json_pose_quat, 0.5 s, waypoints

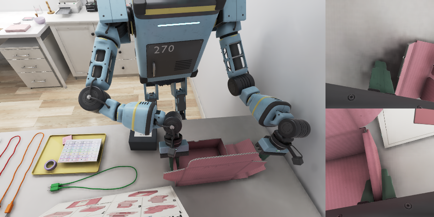R 531 -100 23, 50 -5 -87, -10 -99 0, 9. L 568 264 19, 7 -26 -96, -13 -96 25, 0. Base. Camera 786 -212 693, -66 15 -74, 21 98 1
{"right": {"position": [0.531, -0.100, 0.023], "rotation": [0.013, 0.965, -0.049, 0.258], "gripper": 0.009}, "left": {"position": [0.568, 0.264, 0.019], "rotation": [0.130, 0.989, -0.060, 0.043], "gripper": 0.000}, "base": [0.000, 0.000, 0.000]}

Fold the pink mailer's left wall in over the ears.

{"right": {"position": [0.531, -0.101, 0.014], "rotation": [0.017, 0.960, -0.051, 0.275], "gripper": 0.000}, "left": {"position": [0.563, 0.216, 0.013], "rotation": [0.143, 0.987, -0.059, 0.035]}}
